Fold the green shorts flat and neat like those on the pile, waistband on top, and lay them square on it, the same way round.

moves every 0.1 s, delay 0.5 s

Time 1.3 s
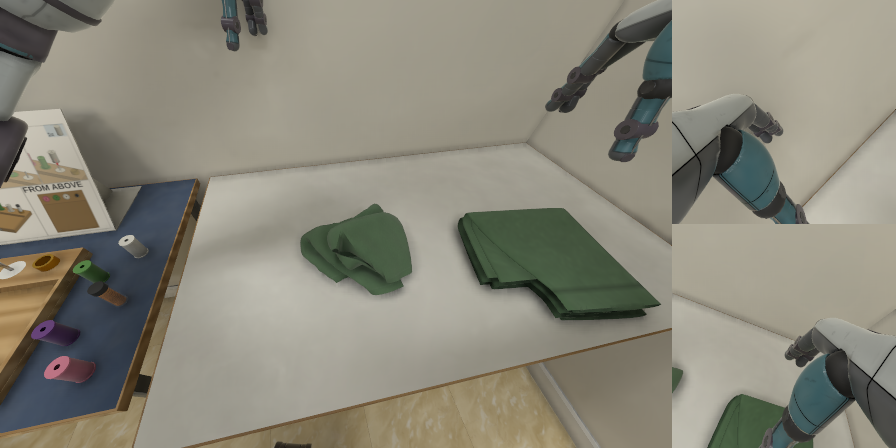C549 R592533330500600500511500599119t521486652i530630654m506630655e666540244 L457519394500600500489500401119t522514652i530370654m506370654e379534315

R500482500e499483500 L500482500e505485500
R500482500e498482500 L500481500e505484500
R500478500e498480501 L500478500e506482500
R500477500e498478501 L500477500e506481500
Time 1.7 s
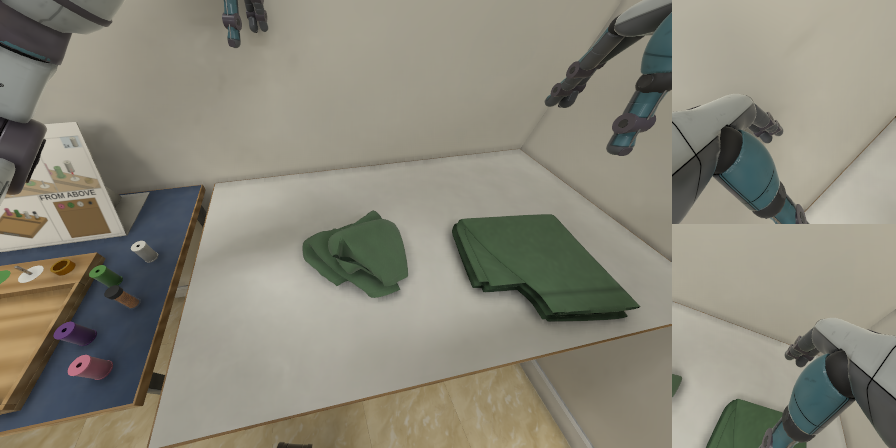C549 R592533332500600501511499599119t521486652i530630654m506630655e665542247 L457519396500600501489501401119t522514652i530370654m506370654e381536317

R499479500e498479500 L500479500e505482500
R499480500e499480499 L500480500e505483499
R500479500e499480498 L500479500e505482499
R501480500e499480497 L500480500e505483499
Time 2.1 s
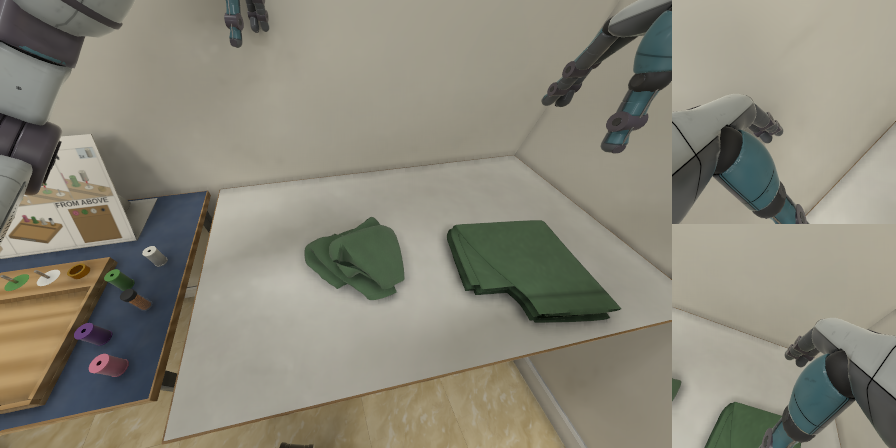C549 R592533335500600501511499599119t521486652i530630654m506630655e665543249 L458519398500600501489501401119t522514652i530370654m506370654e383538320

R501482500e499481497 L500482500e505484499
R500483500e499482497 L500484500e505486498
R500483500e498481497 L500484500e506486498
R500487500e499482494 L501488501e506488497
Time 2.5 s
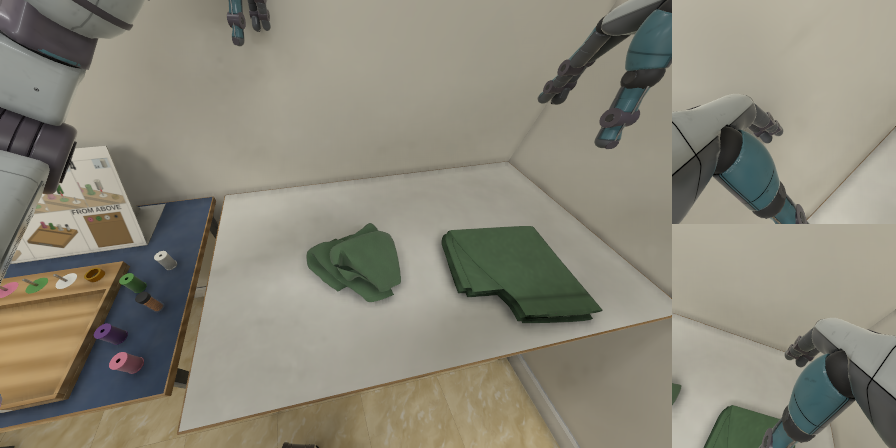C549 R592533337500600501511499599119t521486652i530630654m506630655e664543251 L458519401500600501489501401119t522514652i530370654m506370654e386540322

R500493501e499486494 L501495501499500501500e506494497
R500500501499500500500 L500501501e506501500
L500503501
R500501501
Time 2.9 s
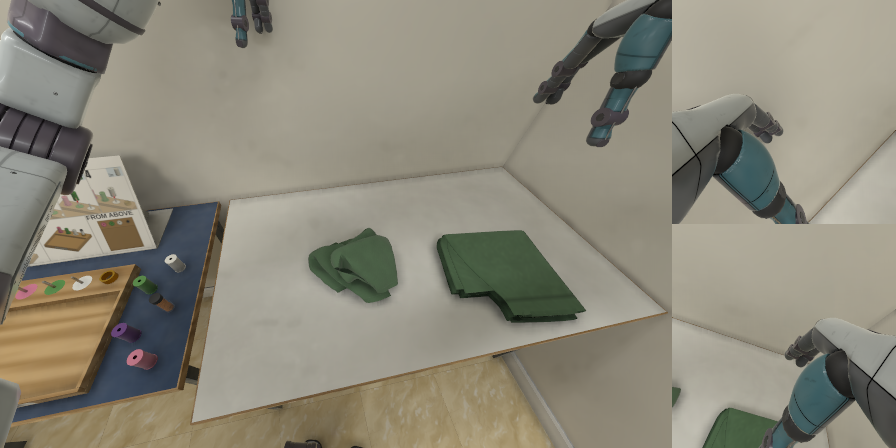C549 R593535341500600500511500599119t521486652i530630654m506630655e664545254 L458521404500600501489501401119t522514652i530370654m506370654e388543325

hold
hold
L502500495t500499500i500501500m500501500
L505503492t500496501i500504501m500505500e493497496
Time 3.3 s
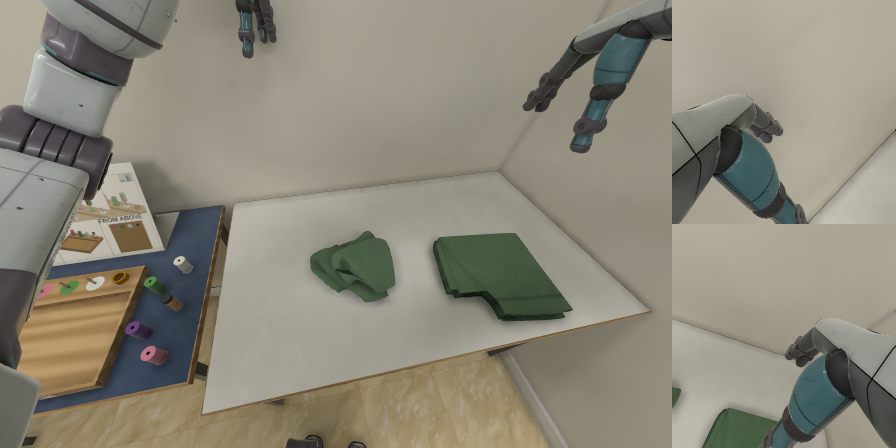C549 R593540343500600499511501599119t521486652i530630654m506630655e664547255 L459526407500600499489499401119t522514652i530370654m506370654e391548327

L510509485t500493501i500507501m500508500e484492492
L514512477t500490501i500509501m500510500e478488488
L517517471t500489500i500510500m500511500e477488487
L519518468500500499500t500489500i500510500m500511500e484496490
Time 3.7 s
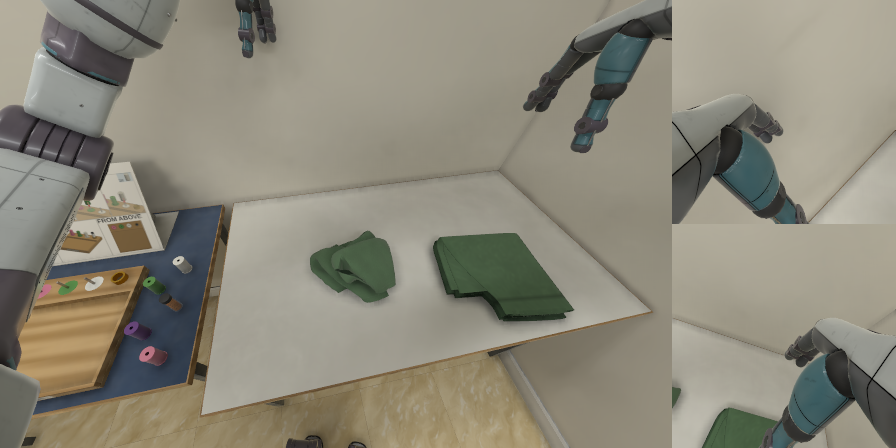C549 R593539343500600500511500599119t521486652i530630654m506630655e664546255 L459526406500600500489500401119t522513652i530371654m506370654e391548327

L520522467t499490500i500510500m500510500e490506493
L520524468t500493501i500504500m500503500e488500492
L519525469t500498500i500499500m500501500e490499493
L518525469t500499500i500501500m500502500e495507496
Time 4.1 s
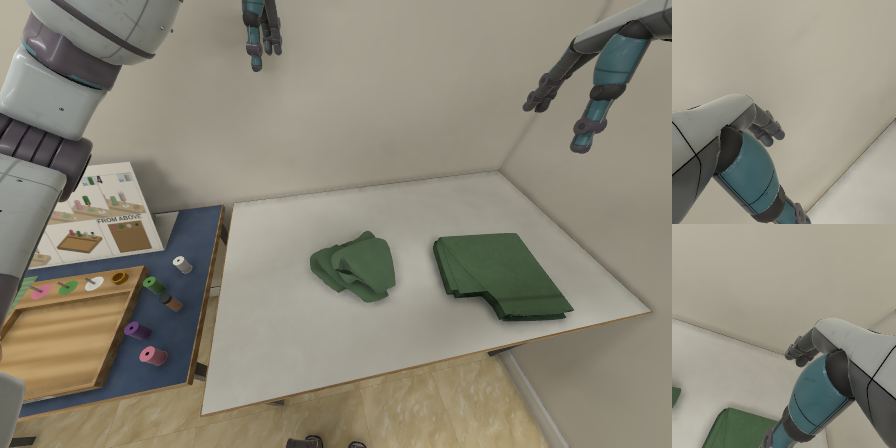C549 R593539343500600500511500599119t521486652i530630654m506630655e664546254 L465531397499600500489500401100t522502653i530382655m506381654e382543322

L519526470t500496500i500504500e499512498
L518528471t500486500i500510500m500506500
L518528472t500501500i500500499m500501500
L517530473t500504500i500498500
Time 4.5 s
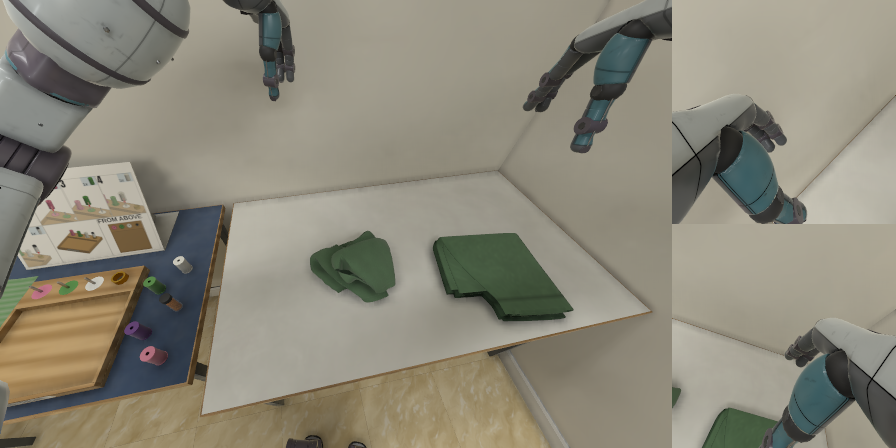C549 R593539343500600499511501599119t521486652i530630654m506630655e664546254 L473542383499600500490500401083t522493654i530389655m506389654e377544319

L516531473i500496500
L515532474
L515532474
L514534475e504515499
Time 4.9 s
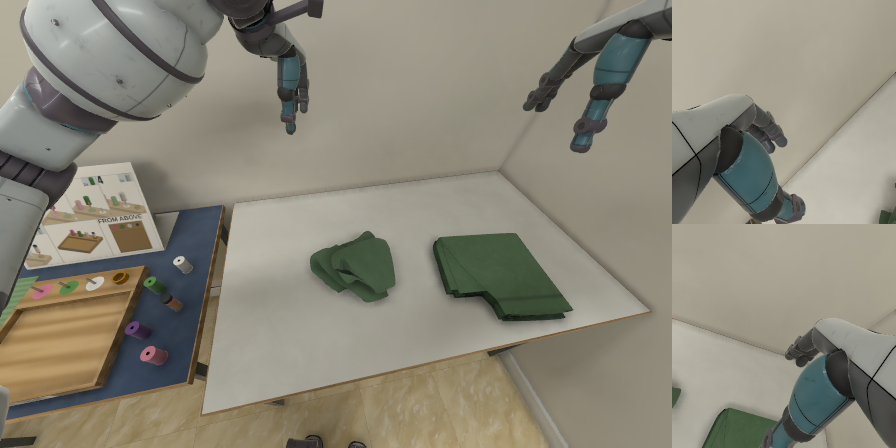C549 R593539343500600500511500599119t521486652i530630654m506630655e664546254 L481554370500600500490500401070t522485654i530396655m506394654e378551318

L514535477500500500500e503516499
L513535478e505518499
L512537479e505521498
L511537480e505521497
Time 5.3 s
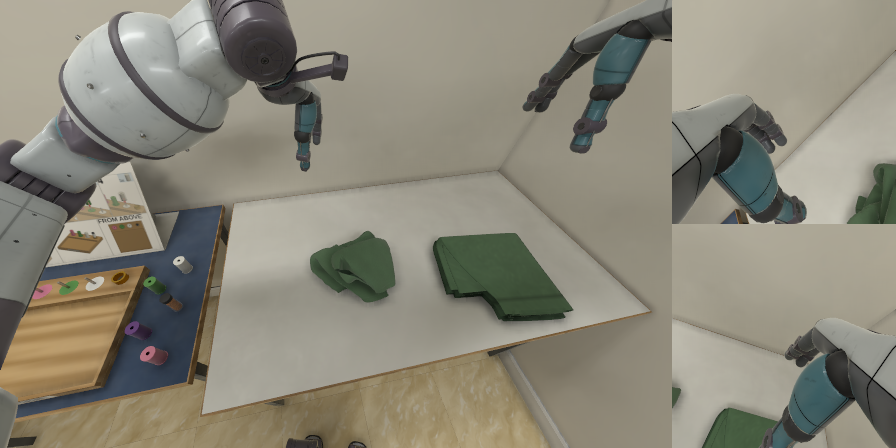C549 R593539343500600500511500599119t521486652i530630654m506630655e664546254 L488568359500600500490500401079t521492654i530392655m506392654e379558318

L511539481e505522495
L510539482e505522494
L509540484e504523493
L508540485e503523493
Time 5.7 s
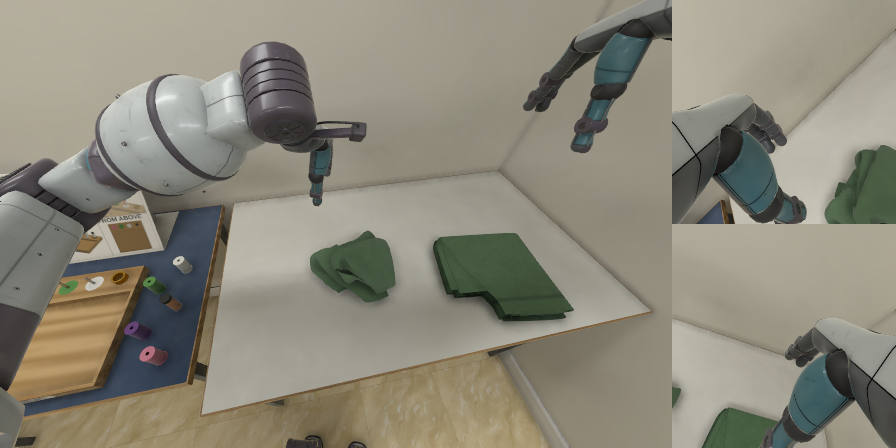C549 R593539343500600500511500599119t521486652i530630654m506630655e664546254 L494584348500600500490500401079t521492654i530392655m506392654e381566317

L507536487e503520493
L505532489e502517493
L504522492
L502513496
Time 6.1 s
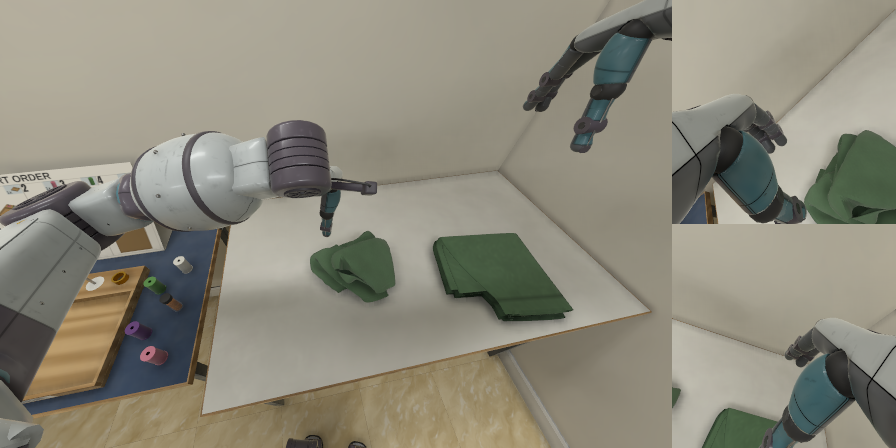C549 R593539343500600500511500599119t521486652i530630654m506630655e664546255 L498601341500600500490500401079t521492654i530392655m506392654e383576315

L501506499
hold
hold
hold
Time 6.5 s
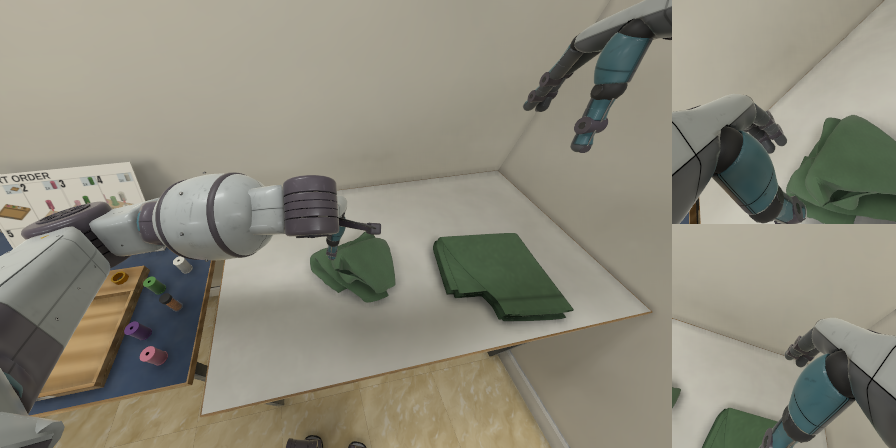C549 R593539343500600500511500599119t521486652i530630654m506630655e664546254 L501615336500600500490500401079t521492654i530392655m506392654e384583312

L500503500
L500506500
L501512500
L501517501
L502523500
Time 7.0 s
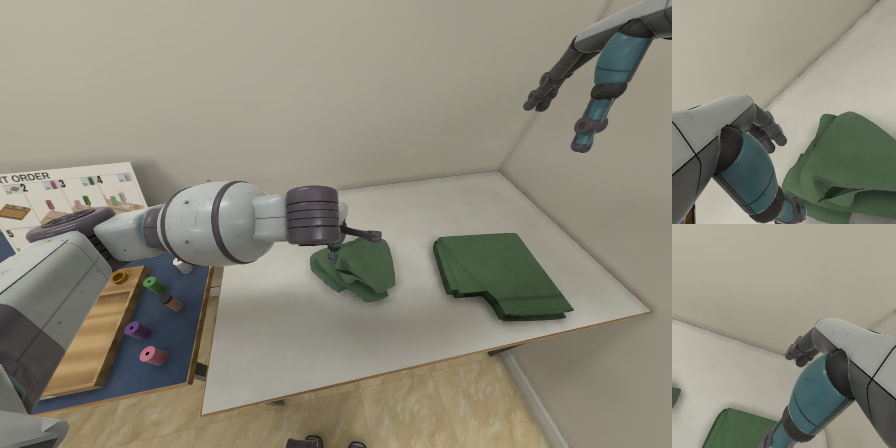C549 R593539343500600500511500599119t521486652i530630654m506630655e664546254 L501616335500600500490500401079t521492654i530392655m506392654e384584311

L502525500e499508494
L502526501e499508494
L501525501e499509493
L502524500e499510494
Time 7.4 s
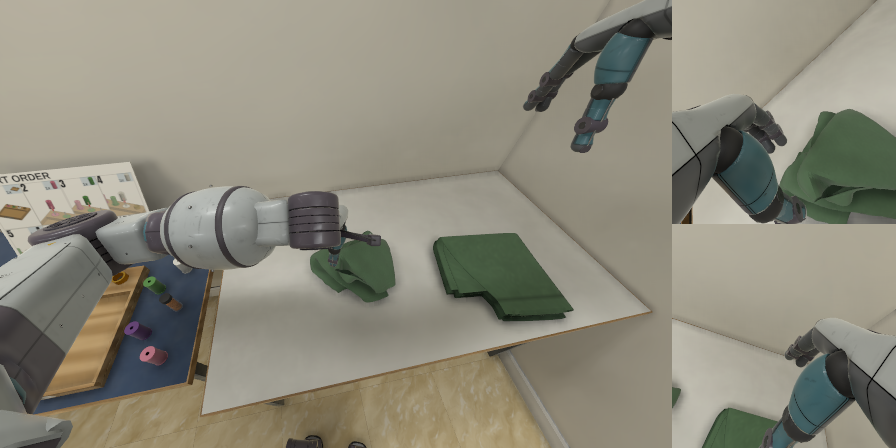C549 R593539343500600500511500599119t521486652i530630654m506630655e664546254 L501621336500600500490500401079t521492654i530392655m506392654e384587310

L501520500e500508495
L501514500e500506496
L501508500e500503497
hold
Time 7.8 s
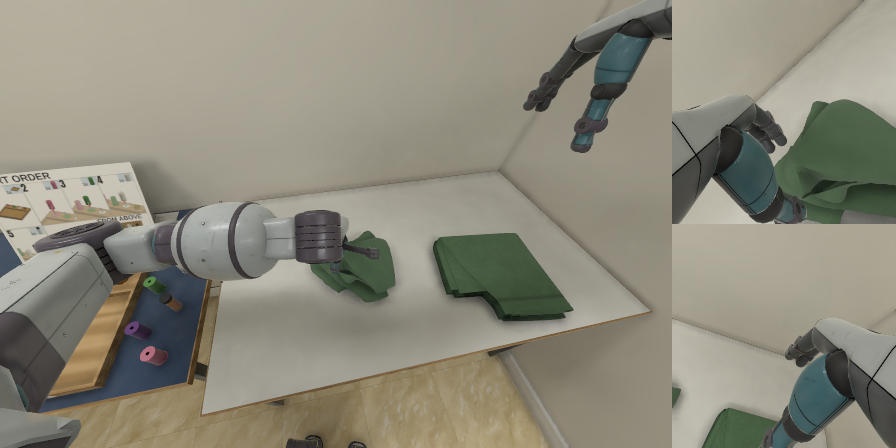C549 R593539343500600500511500599119t521486652i530630654m506630655e664546254 L502633336500600500490500401079t521492654i530392655m506392654e384591307

L500501500
hold
hold
Li500501500m500502500
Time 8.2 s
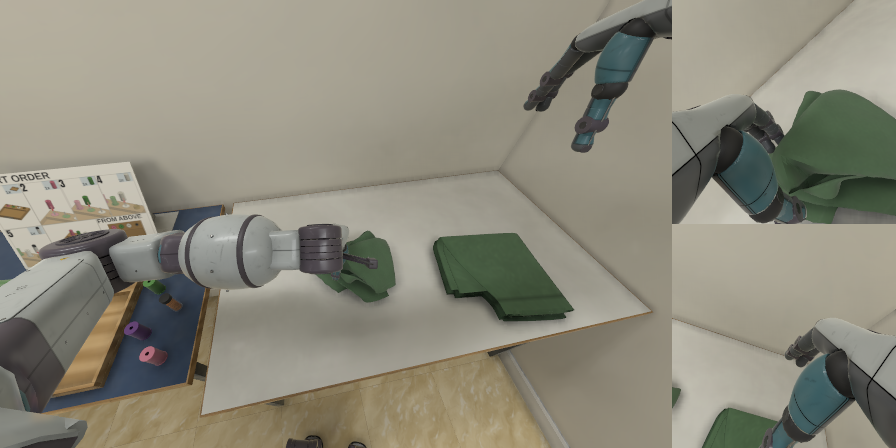C549 R593539343500600500511500599119t521486652i530630654m506630655e664546254 L503639336500600500490500401079t521492654i530392655m506392654e384594305

Lt500496500i500504500m500505500
hold
Li500505500m500505500
Lt500497500i500505500m500505500
Li500505500m500505500
Lt500497500i500505500m500505500
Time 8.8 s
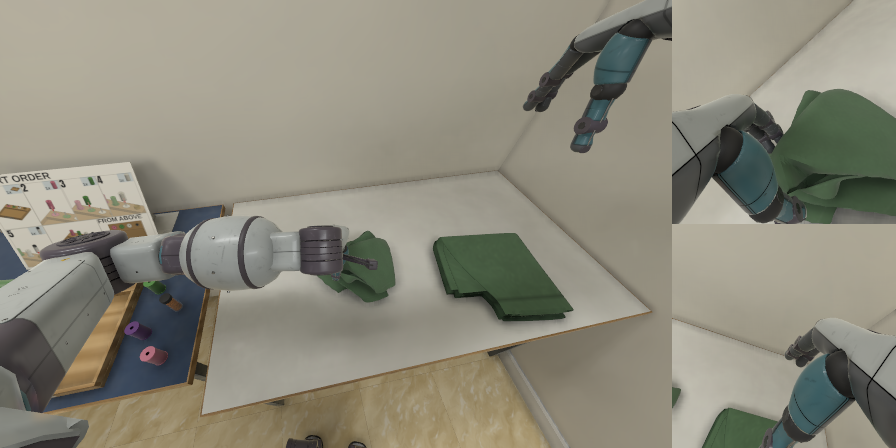C549 R593539343500600500511500599119t521486652i530630654m506630655e664546254 L503639336500600500490500401077t521491654i530393655m506394654e384594305

Lt500497500i500505500m500505500
Lt500496500i500505500m500505500
Li500505500m500505500
Lt500496500i500505500m500505500
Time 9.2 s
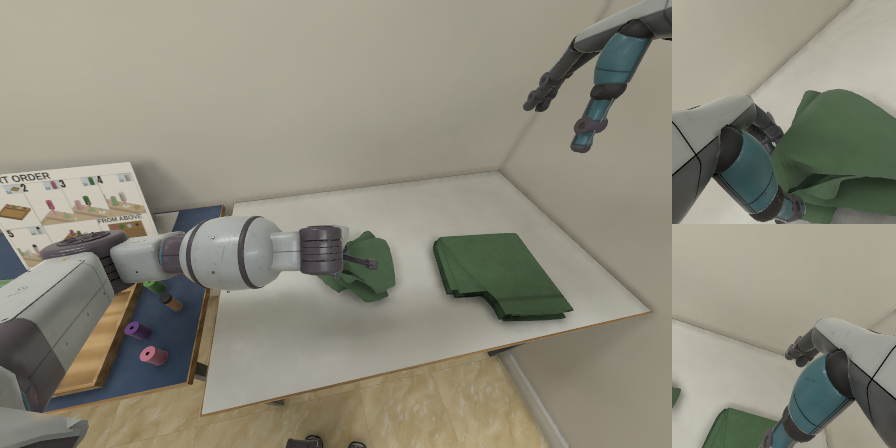C549 R593539343500600500511500599119t521486652i530630654m506630655e664546254 L503639336500600500490500401066t522487654i530399655m506401655e384594305

Lt500495500i500505500m500505500
Li500506500m500505500
Lt500495500i500506500m500505500
Lt500495500i500506500m500505500
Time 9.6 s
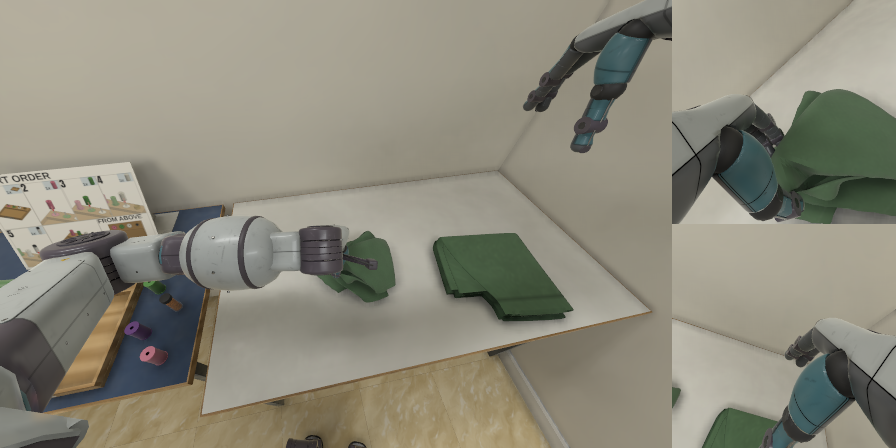C549 R593539343500600500511500599119t521486652i530630654m506630655e664546254 L503639336500600500490500401057t522483654i530405655m506407654e384594305

Lt500494500i500506500m500505500
Lt500494500i500506500m500505500
Lt500494500i500506500m500505500
Lt500493500i500506500m500505500
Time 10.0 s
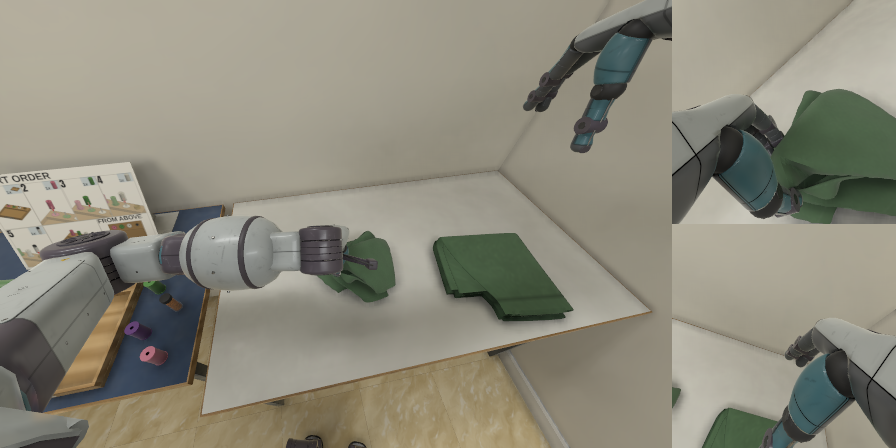C549 R593539343500600500511500599119t521486652i530630654m506630655e664546254 L503639336500600500490500401045t522478654i530412655m506413654e384594305

Lt499493500i500507500m500505500
Lt499493500i500507500m500505500
Lt500493500i500507500m500505500
Lt500493499i500507499m500505500
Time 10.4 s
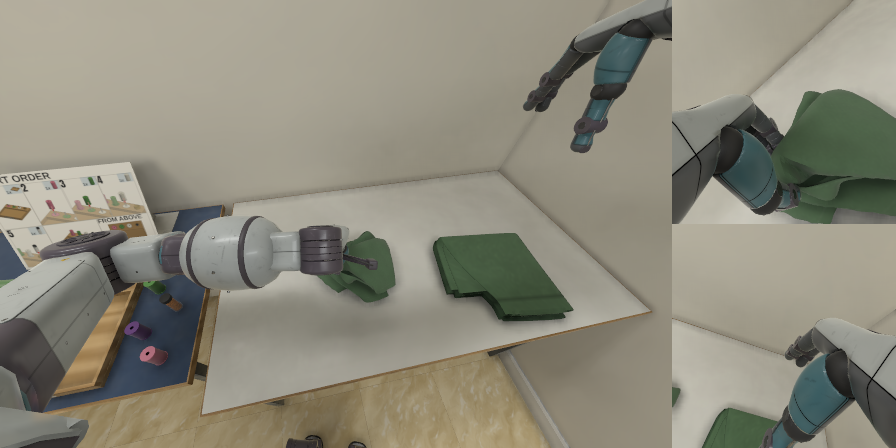C549 R593539343500600500511500599119t521486652i530630654m506630655e664546254 L503639336500600500490500401032t522472654i530419655m506419655e384594305

Lt500492499i500508499m500506500
Lt500493499i500507499m500506499
Lt500494500i500506500m500506500
Lt500494500i500506500m500506500
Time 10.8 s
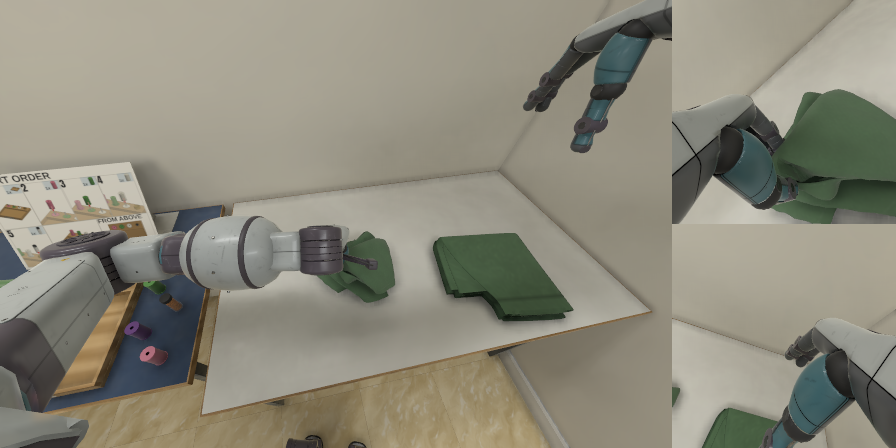C549 R593539343500600500511500599119t521486652i530630654m506630655e664546254 L503639336500600500490500401018t521464654i530426655m506425655e384594305

Lt500498500i500507499m500506500
Lt500498499m500507499
Lt501485496i500509497m500505498
Lt502474492i499514495m500506496
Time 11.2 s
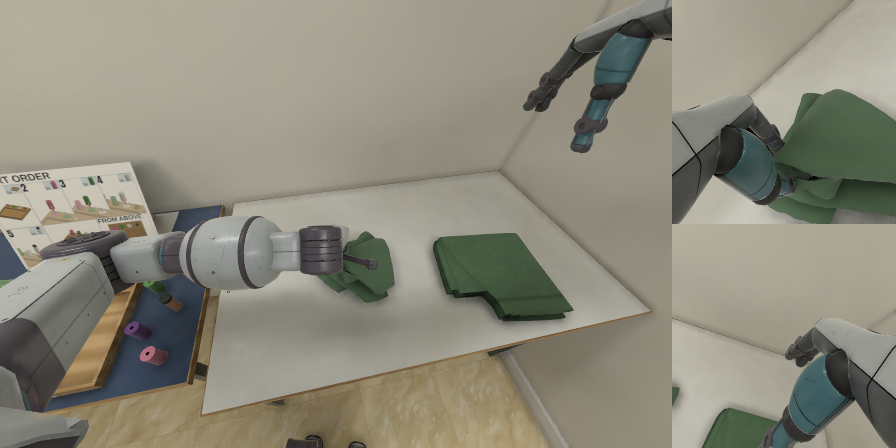C549 R593539343500600500511500599119t521486652i530630654m506630655e664546254 L503639336500600500490500401007t522459654i530433655m506432655e384594305

Lt503467488i499517492m501508495
hold
hold
Lt505470489m500507496
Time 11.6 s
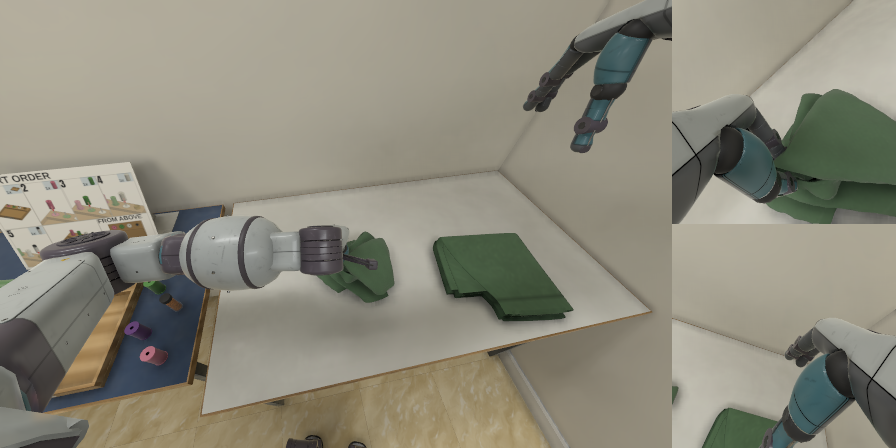C549 R593539343500600500511500599119t521486652i530630654m506630655e664546254 L503639336500600500490500401001t522459654i530439654m506437655e384594305

hold
hold
hold
hold
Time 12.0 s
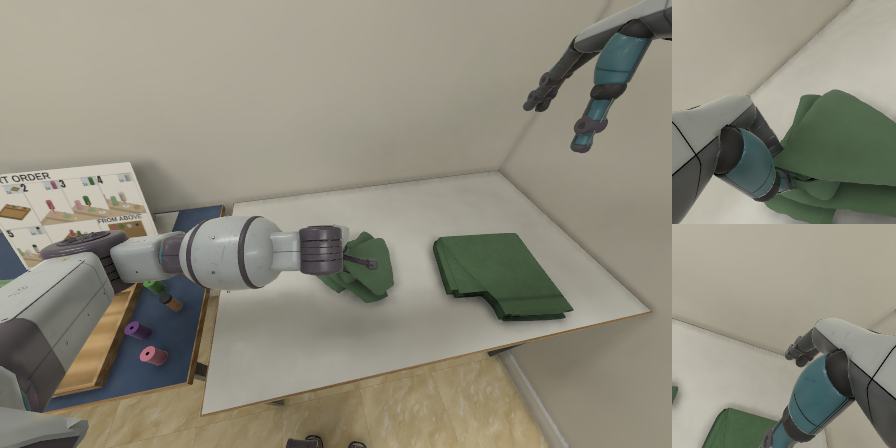C549 R593539343500600500511500599119t521486652i530630654m506630655e664546254 L503639336500600500490500401000t519456654i525437655m506438654e384594305

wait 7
L500496500
L500491500
L500483501501500500500
L500475501502500500500
L500468502503500500500e502487510
L500464502503499500500e503485512
L500462503503499500500e504485512
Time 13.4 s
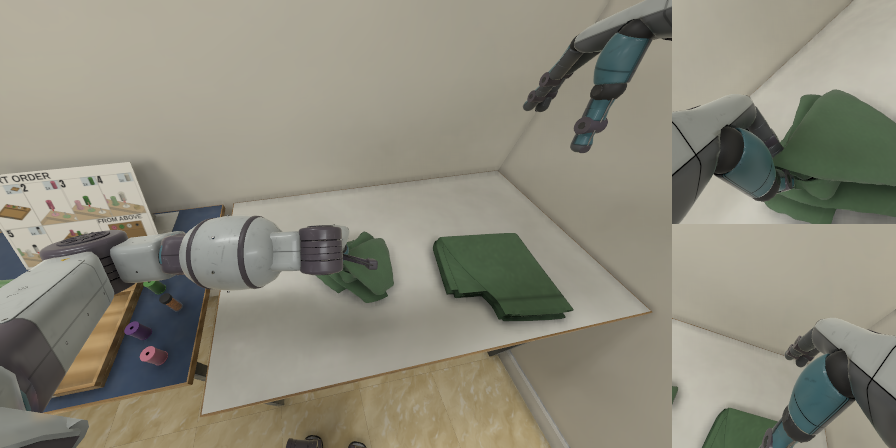C549 R593539343500600500511500599119t521486652i530630654m506630655e664546254 L503638336500600500490500401000t519456654i525436655m505438654e384593306

L501463503502500500500e504485511
L501463503502500500500e505485512
L501462504503500500500e505484512
L501464504504500500500e505484512
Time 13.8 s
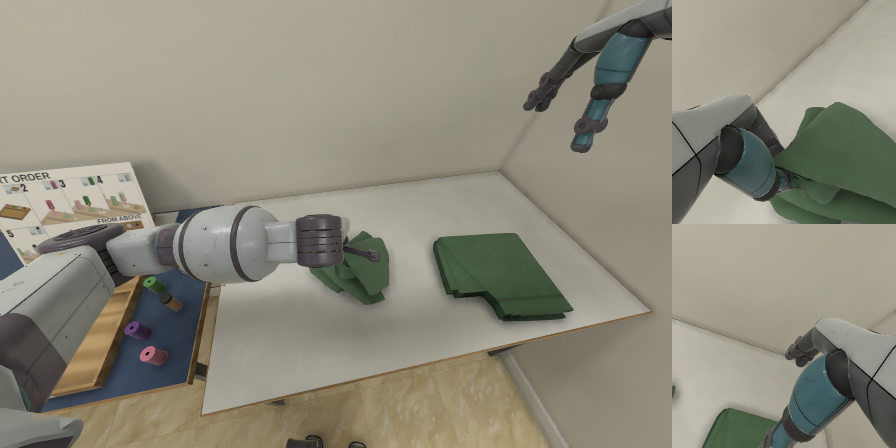C549 R593539343500600500511500599119t521486652i530630654m506630655e664546254 L503626337500600504490504401000t519456654i525436655m505438654e385588309

L501463505505500499500e505483511
L500463505505500499500e505484510
L500462505506500500500e505482511
L501463506506500500500e505481511
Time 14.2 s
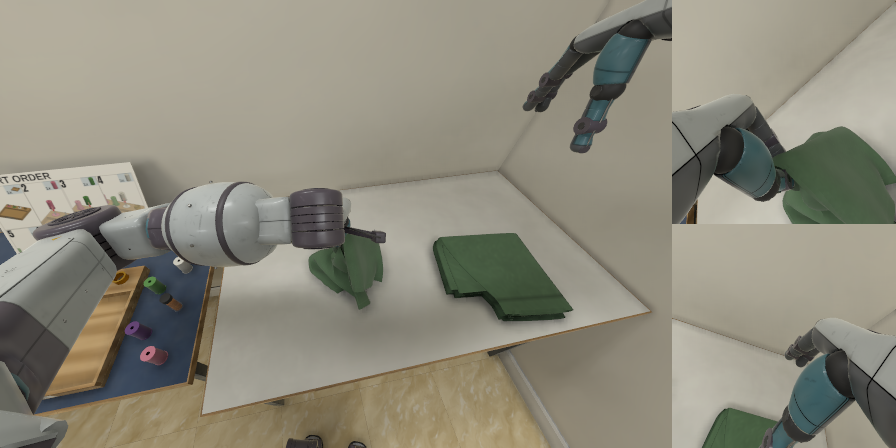C549 R593539343500600500511500599119t521486652i530630654m506630655e664546254 L503610338501600508490508401000t519456654i525436655m505438654e387582314

L501464507505500500500e505482510
L501464508505500500500e504482509
L501463508506500499500e501471509
L501464508506500499500e497462509
